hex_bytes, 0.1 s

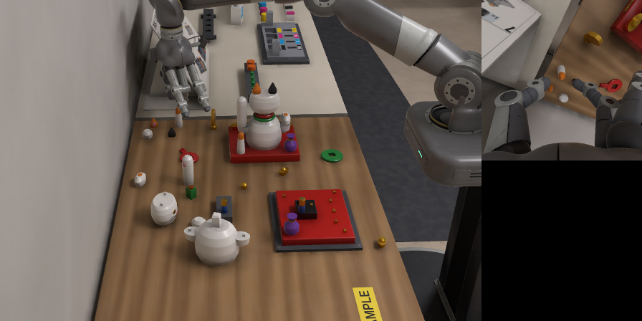R -178 813 1577, 2 100 -4, 49 -4 -87, 42, tips 0 -34 176, 30 125 157, 0 31 178, -30 123 159. Base. Camera 904, 0 54 84, 100 0 0

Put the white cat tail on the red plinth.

7FE7FD8A1800800800CA48008148008008008008007F2800800800800800800800
